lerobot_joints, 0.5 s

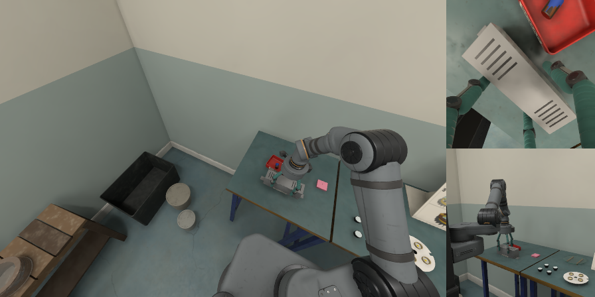R joints 48 -84 48 101 -10 37 117, 478 109 46, 0 0 -100, 100 0 0, 100. Torso joints 777. Camera 7 205 805, 55 30 -78, 48 -88 0
{"j1.pos": 47.9, "j2.pos": -83.7, "j3.pos": 47.6, "j4.pos": 101.2, "j5.pos": -9.6, "j6.pos": 36.6, "j7.pos": 116.8, "grip.pos": 78, "t1.pos": 777.4}

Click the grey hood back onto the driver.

{"j1.pos": 48.7, "j2.pos": -85.5, "j3.pos": 36.8, "j4.pos": 105.0, "j5.pos": -12.9, "j6.pos": 40.9, "j7.pos": 118.2, "grip.pos": 78, "t1.pos": 777.3}
